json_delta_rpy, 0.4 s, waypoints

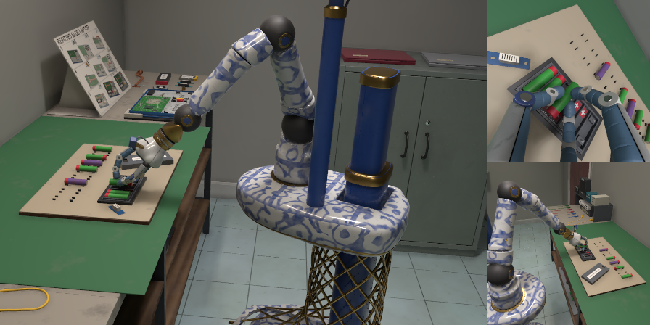R 415 421 57, 59 42 -69, 68 -72 14, 14, tips 0 -16 146, 10 6 145, -15 9 147. Base. Camera -513 1597 712, 40 -84 -37, -89 -45 5

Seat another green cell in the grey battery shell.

{"arm": {"position": {"x": -0.3, "y": 0.3, "z": -11.9}, "rotation": {"roll": 0.3, "pitch": -1.5, "yaw": -0.8}, "grip": 0.11, "thumb": {"thumb_x": 0.0, "thumb_y": -1.2, "thumb_z": 0.1}, "index": {"index_x": 0.0, "index_y": 0.2, "index_z": 0.0}, "middle": {"middle_x": -1.4, "middle_y": 0.6, "middle_z": 0.3}}, "base": {"forward": 0.0, "left": 0.1, "turn_left": 0.0}}
